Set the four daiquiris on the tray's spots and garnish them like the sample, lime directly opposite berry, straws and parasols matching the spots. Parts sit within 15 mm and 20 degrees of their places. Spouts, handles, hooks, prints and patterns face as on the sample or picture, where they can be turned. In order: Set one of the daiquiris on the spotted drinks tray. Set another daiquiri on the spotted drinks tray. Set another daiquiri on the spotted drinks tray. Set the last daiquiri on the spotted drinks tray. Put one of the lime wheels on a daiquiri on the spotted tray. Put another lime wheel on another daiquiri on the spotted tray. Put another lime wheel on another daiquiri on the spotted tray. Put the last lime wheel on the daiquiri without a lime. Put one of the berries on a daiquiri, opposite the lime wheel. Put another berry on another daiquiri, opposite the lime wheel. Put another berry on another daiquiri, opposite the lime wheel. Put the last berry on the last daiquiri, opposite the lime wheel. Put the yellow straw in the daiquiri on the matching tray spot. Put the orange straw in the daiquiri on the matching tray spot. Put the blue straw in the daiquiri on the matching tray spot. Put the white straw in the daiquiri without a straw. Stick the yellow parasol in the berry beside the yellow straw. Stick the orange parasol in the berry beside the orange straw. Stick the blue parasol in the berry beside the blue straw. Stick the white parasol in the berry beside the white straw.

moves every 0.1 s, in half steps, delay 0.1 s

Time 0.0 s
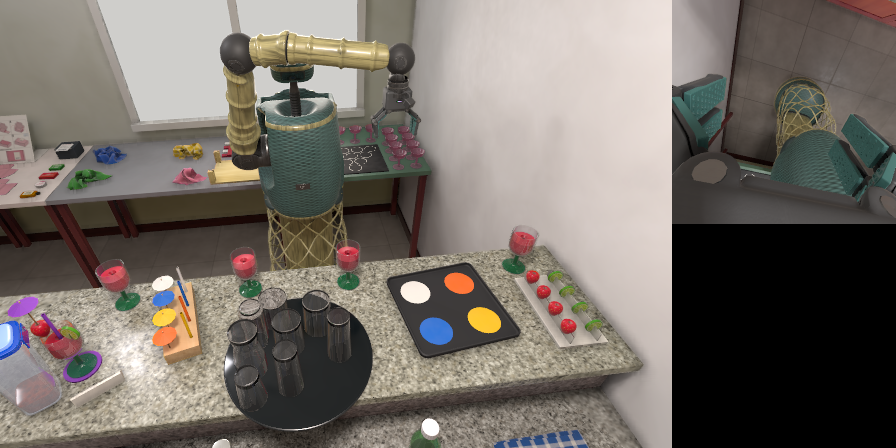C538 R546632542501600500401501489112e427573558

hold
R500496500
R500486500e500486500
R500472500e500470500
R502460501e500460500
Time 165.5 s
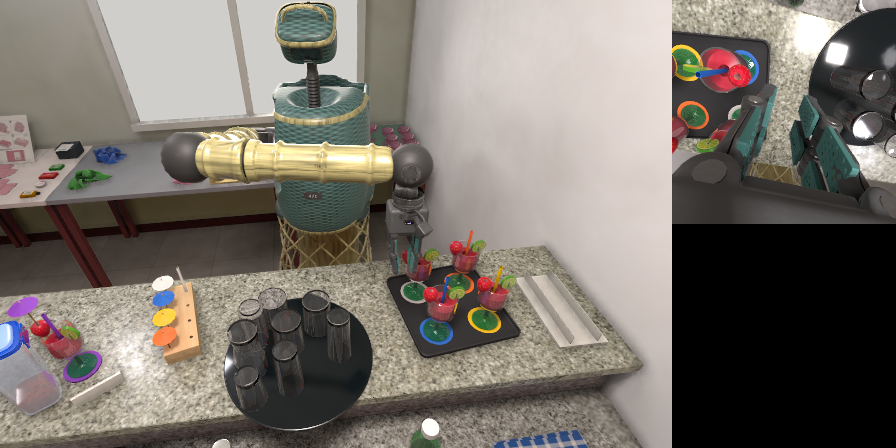C538 R533649409501599489400501498027e418598440

R392504519e395504515
R394508517e397506519
R395508518e399508523
R397510519e402512527
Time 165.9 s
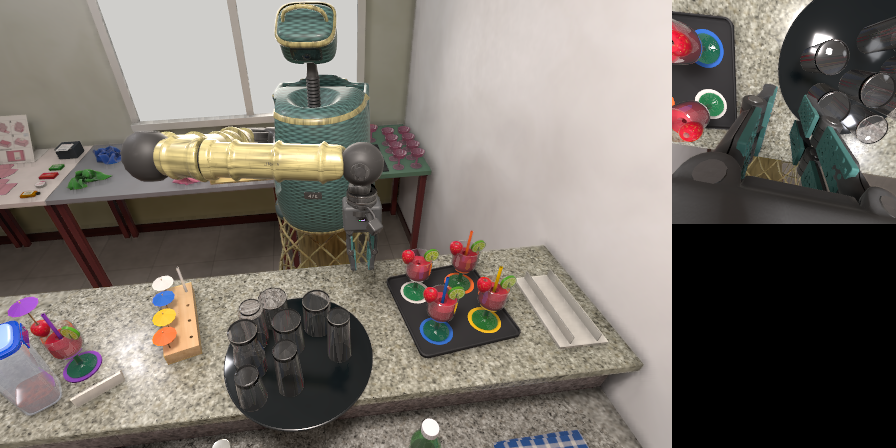C538 R510650413501599489400501498027e395598444

R395512518e401514531
R395514518e402516534
R395514518e403518539
R395516518e406520543
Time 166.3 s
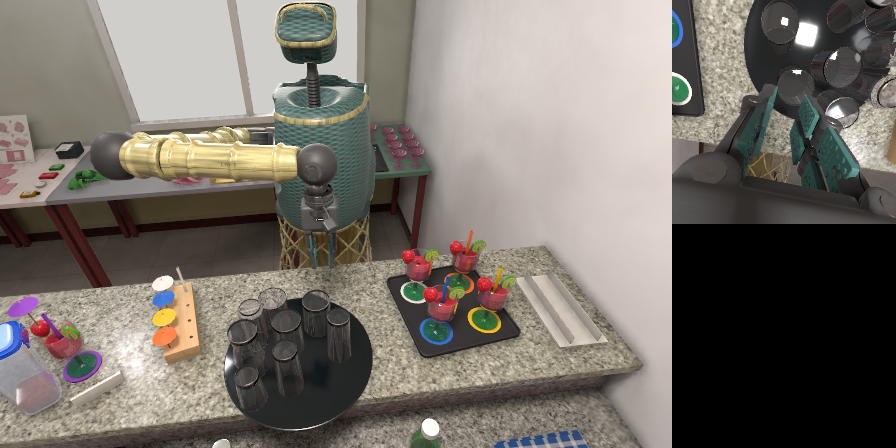C538 R487652417501599489400501498027e373601451

R395516518e405524547
R398516517e410524551
R398518517e413526554
R398518517e415526558
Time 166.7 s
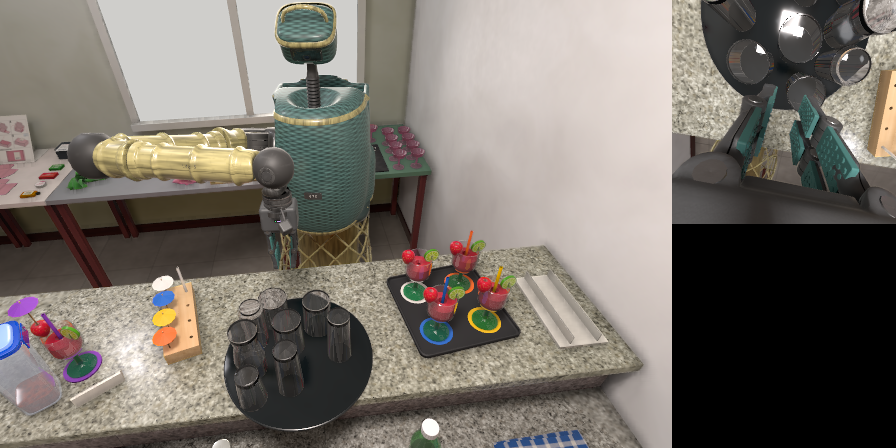C538 R464656421501599490400501498027e352606461

R400518518e417528562
R399516520e422530567
R398516517e423530572
R398516517e429532574
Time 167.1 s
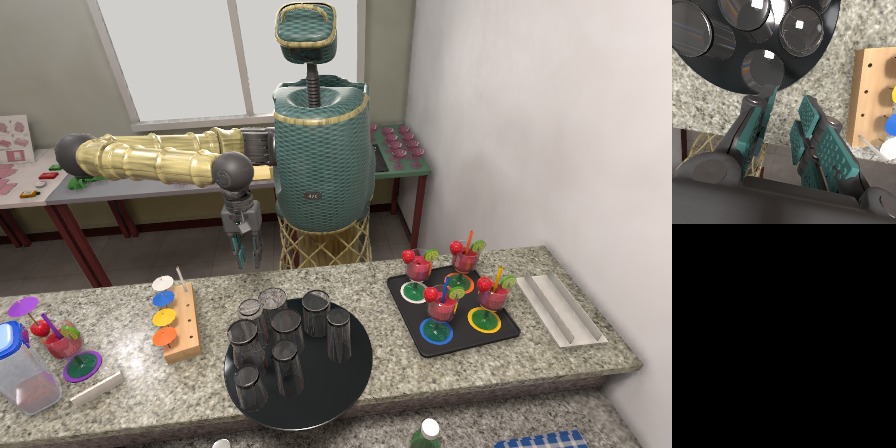C538 R441660425501599490400501498027e333613476

R398518517e431534578
R400518518e435536580
R400516518e441536581
R398516517e445534586
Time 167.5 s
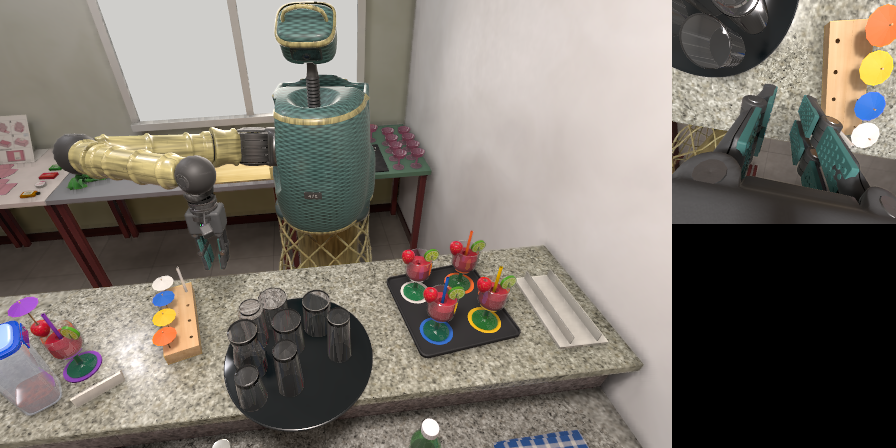C538 R418664429501599490400501498027e317621493

R400518518e449538586
R405518517
R413520515
R433520510
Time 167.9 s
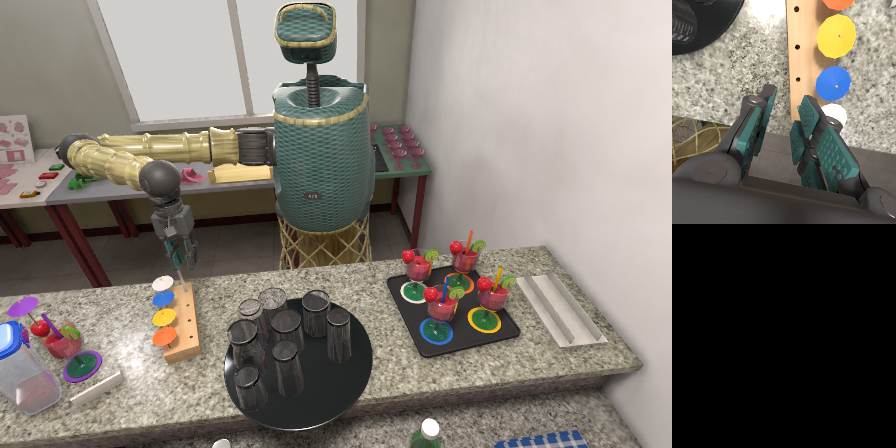C538 R396668433501599490400501498027e306629513

R458520507
R481516505
hold
R501500498
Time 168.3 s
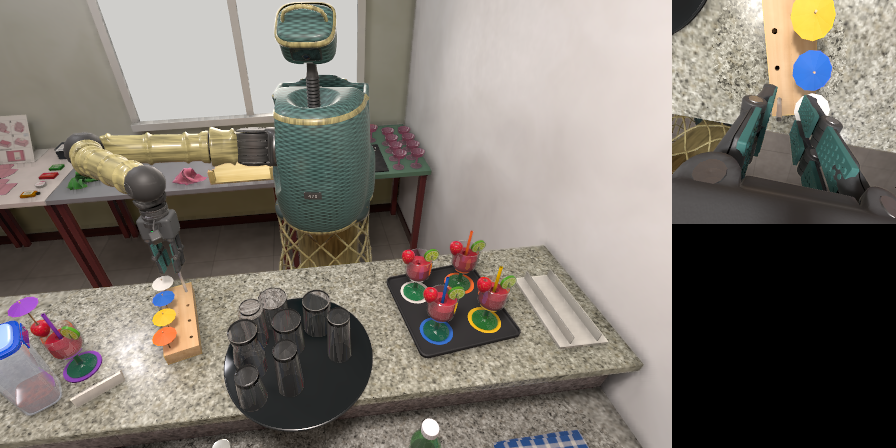C538 R387672435501599490400501498027e302633523

hold
hold
R502510504
R504520505
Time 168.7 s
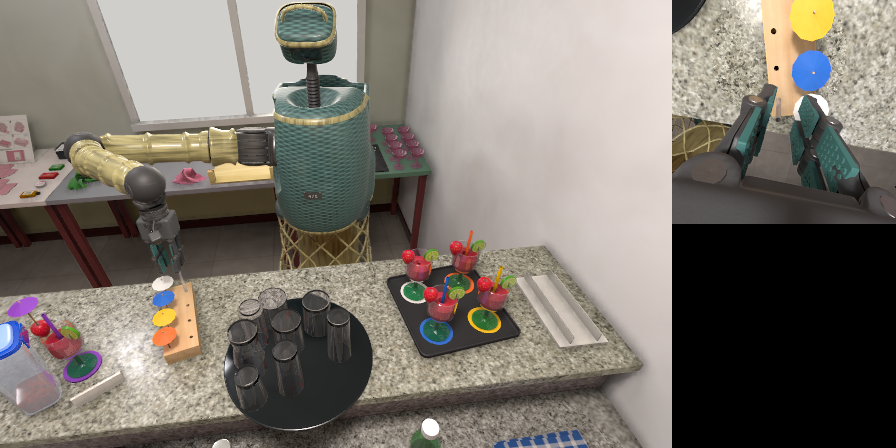C538 R387672435500599490400500498027e302633523

R503530502
R502536501
R502532501e496518502
R502524501
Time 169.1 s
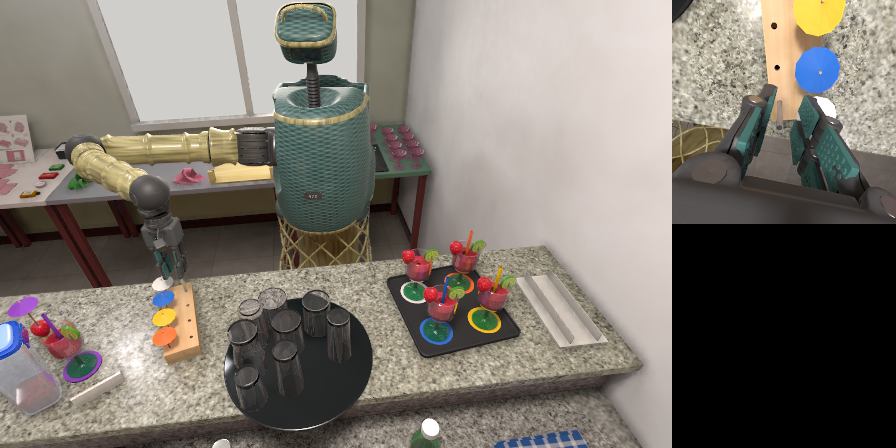C538 R388679435500600490400500498027e301634523

R503512499
hold
hold
hold
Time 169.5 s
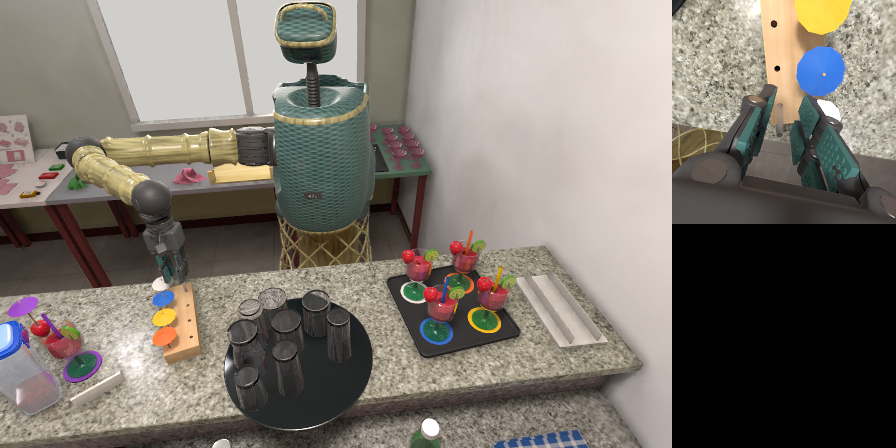C538 R388682435500600490400500498027e301636523

R502500501500500500480
hold
hold
hold
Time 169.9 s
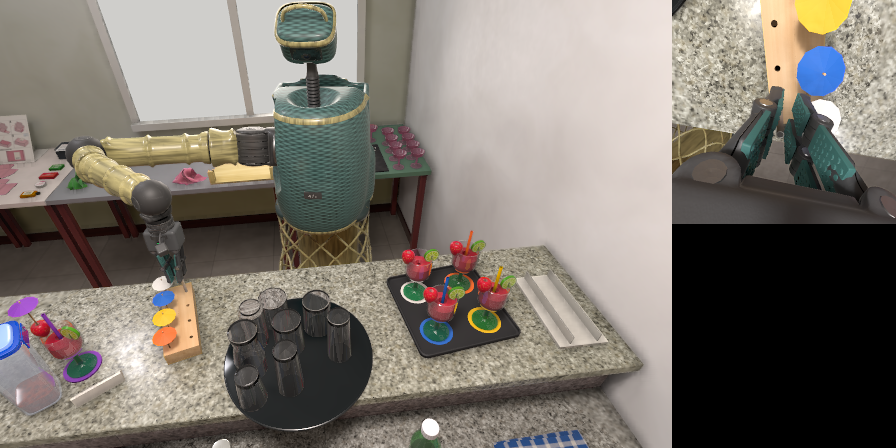C538 R388682435500600490400500498007e301636523

R500496500
R500484500
R502468501
R504452500
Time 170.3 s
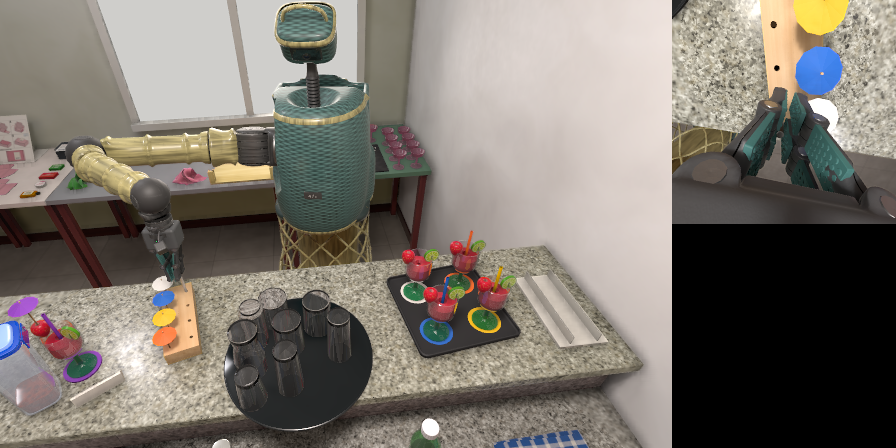C538 R388679435500599490400500498007e301636523

R507438500
R525424501
R548422501e523464455
R576436502e529464438
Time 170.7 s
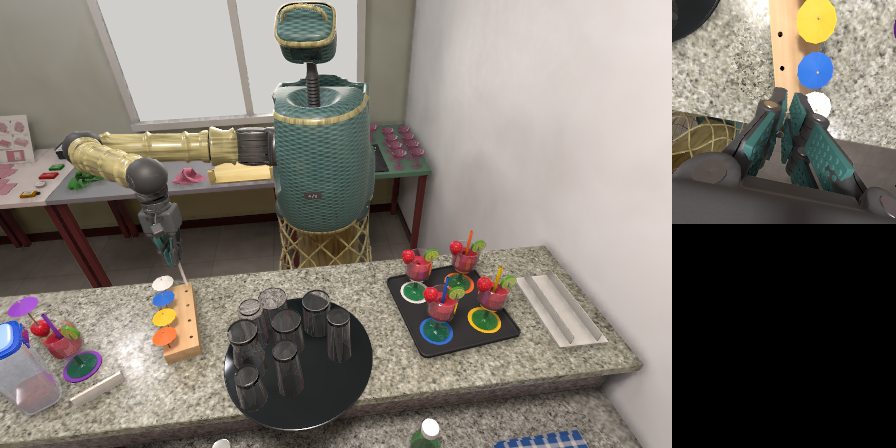C538 R391665436501599490400500498007e303631521

R595456502
R605472501
R605482501e548458422
R606484504e554462420
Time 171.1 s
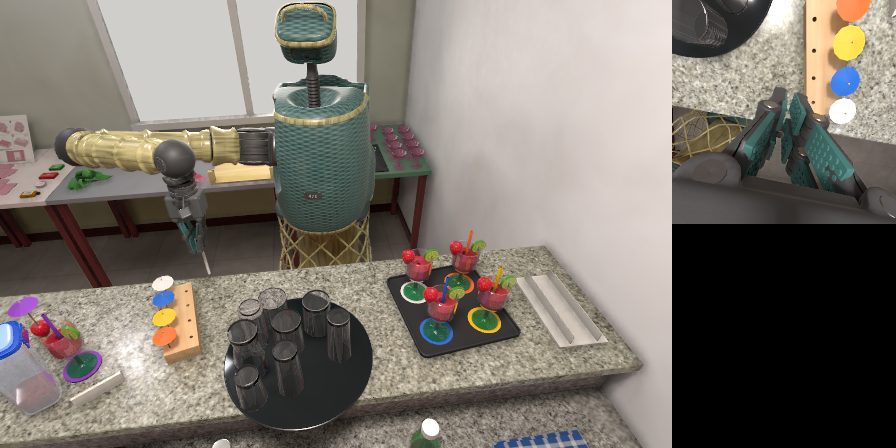C538 R412656436500599490400500498007e310621506

R606484504e557464422
R607484502e563460424
R607484502e568458427
R606484504e573458430
